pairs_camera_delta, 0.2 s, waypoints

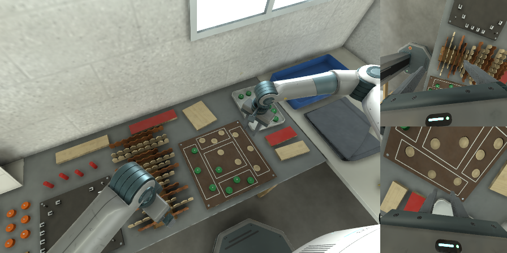R 284 17 947, 3 53 84, -72 -57 39, 42. L -109 254 626, 3 53 85, -76 -54 36, 128. Base. Camera 880, -3 -53 -85

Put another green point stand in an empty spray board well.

R: position x=+10 y=-68 z=+42 rotation rx=+0.6 ry=+1.1 rz=+1.9 | L: position x=+0 y=+0 z=+0 | base forward=+0 left=+0 turn_left=+0.0
